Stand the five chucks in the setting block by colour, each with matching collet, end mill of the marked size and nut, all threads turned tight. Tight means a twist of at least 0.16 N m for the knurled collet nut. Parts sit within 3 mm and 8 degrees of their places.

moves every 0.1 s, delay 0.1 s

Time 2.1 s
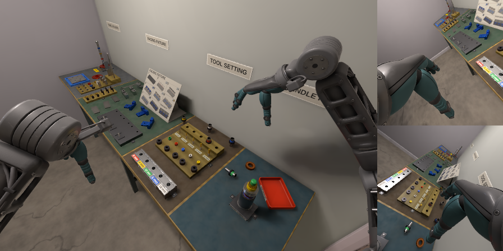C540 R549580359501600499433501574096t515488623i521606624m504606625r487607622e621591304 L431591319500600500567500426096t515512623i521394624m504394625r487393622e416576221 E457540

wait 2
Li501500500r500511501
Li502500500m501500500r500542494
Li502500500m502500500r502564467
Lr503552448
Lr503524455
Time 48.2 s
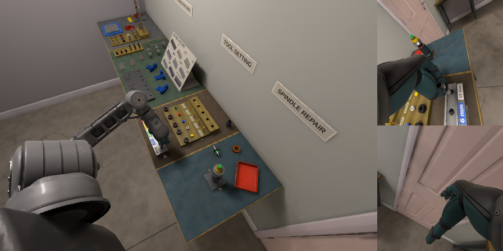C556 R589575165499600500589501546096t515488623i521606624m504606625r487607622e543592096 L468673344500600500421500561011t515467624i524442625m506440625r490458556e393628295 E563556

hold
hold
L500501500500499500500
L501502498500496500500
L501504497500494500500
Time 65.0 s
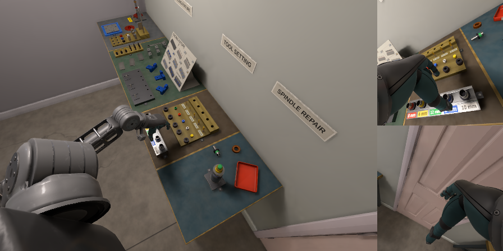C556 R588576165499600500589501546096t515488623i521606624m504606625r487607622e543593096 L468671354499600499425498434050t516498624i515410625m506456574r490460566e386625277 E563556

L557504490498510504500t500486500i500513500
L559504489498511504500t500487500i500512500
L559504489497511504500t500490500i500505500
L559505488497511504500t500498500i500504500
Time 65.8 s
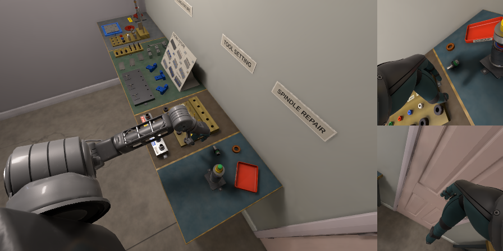C556 R589576165499600500589501546096t515488623i521606624m504606625r487607622e543592096 L517676345485599494410484460021t516479624i516429625m506456574r490460566e421638310 E563556

L549509490498508502500t500494499i500506499m500500499r500500498e548507512
L539507492499506501500t500499500i500501500m500500501r500500501
L528505494499504501500t499501500i499498500
L514503497r500500501
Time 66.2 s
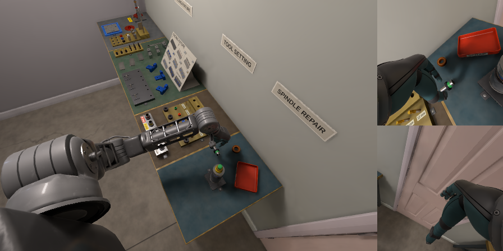C556 R589576165499600500589501546096t515488623i521606624m504606625r487607622e543592096 L535679342481598494407480470015t516474624i516433625m506456573r490460566e437640314 E563556

Lm500500501
L500500500
L500500500
hold
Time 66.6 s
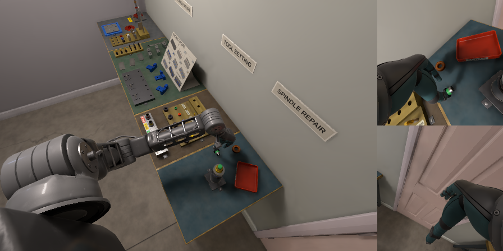C556 R589576165499600500589501546096t515488623i521606624m504606625r487607622e543592096 L537679341481598494407480471018t515476624i515430625m506457574r490460566e438640314 E563556

L499504500
L498512500
L497520499500499500500
L496524499
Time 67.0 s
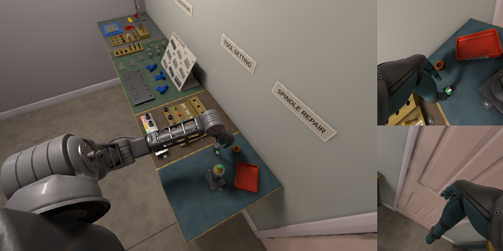C556 R589576165499600500589501546096t515488623i521606624m504606625r487607622e543593096 L537684341481598494407480470018t515476624i515430625m506457574r490460566e438641313 E563556

L496523499
L496518499
L498513499t500496500i500503500
L498508500
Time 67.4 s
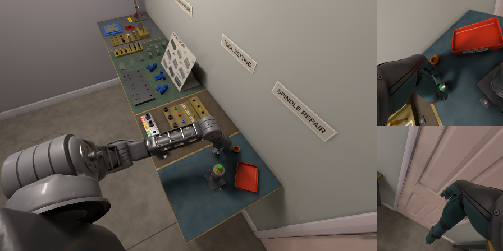C556 R589576165499600500589501546096t515488623i521606624m504606625r487607622e543593096 L535691341481598493407480470018t515476624i515430625m506457574r490460566e436642311 E563556

L499505500i500504500
Lt500497500i500503500
Lt500497500i500503500
Li500503500
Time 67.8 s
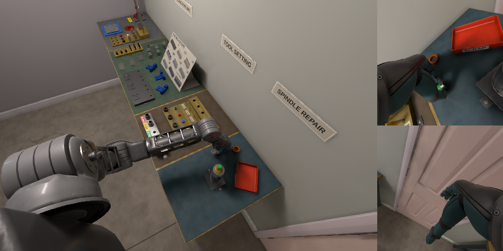C556 R589576165499600500589501546096t515488623i521606624m504606625r487607622e543593096 L536692341481598494407480470012t515471624i515434625m506457574r490460566e436642311 E563556

Lt500497500i500503500
Lt500497500i500503500
Li500503500
Lt500497500i500498500
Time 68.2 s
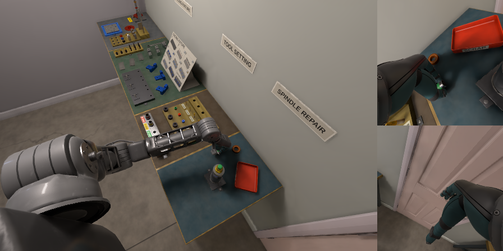C556 R589576165499600500589501546096t515488623i521606624m504606625r487607622e543593096 L535692341481598494407480470007t515469624i515436625m506457574r490460566e436642311 E563556

Lt500501500i499500500
Lt500496499i500504499m500500499r500500499
Lt500493498i501509498m500500497r500500497
Lt501490497i502510497
Lm500500497r500500497
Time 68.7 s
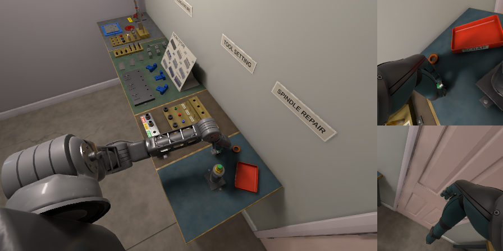C556 R589576165499600500589501546096t515488623i521606624m504606625r487607622e543593096 L535692341481598494407480470006t515468624i515437625m506456573r490460565e436642311 E563556

Lt501490497m500500497r500500497
Lm500500497
Li501509498m500500497r500500497
L500496500t501492498m500500497r500499497
